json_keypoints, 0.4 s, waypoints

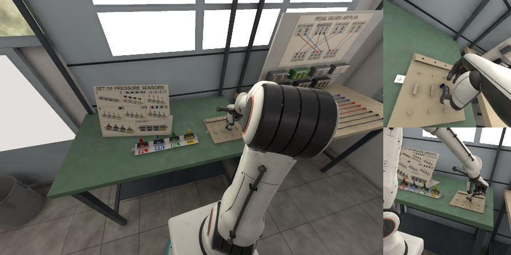R 558 -282 895, 0 0 -100, 91 -42 0, 9, tips 24 45 155, 25 89 156, 9 62 105, -14 57 94, -30 55 84. Base. Camera 19 131 1492, 68 -21 -70, -30 -95 0
{"arm": {"points": [557.5, -282.6, 1014.8, 545.0, -276.4, 894.7, 571.1, -288.4, 894.8], "thumb": [24.0, 45.1, 154.5], "index": [25.1, 88.7, 156.3], "middle": [8.8, 61.6, 105.3], "ring": [-14.2, 57.0, 93.8], "little": [-30.2, 55.4, 84.4]}, "base": [0.0, 0.0, 0.000]}

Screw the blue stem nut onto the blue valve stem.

{"arm": {"points": [558.2, -281.1, 988.5, 545.9, -274.9, 868.4, 571.7, -286.8, 868.6], "thumb": [24.0, 45.2, 154.5], "index": [25.0, 88.3, 156.1], "middle": [9.2, 61.4, 104.8], "ring": [-14.6, 57.1, 94.0], "little": [-29.8, 55.3, 84.5]}, "base": [0.0, 0.1, 0.000]}
